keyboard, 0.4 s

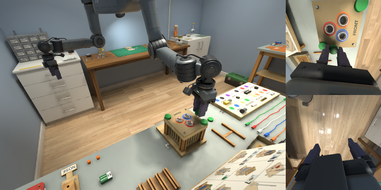R -654 392 914, 0 100 0, -76 0 65, 94. L 228 402 468, 0 100 0, -28 0 96, 29. Base. Camera 565, -3 54 84, 100 5 0

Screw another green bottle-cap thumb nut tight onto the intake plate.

L> a62 f3 s66 q33 x10
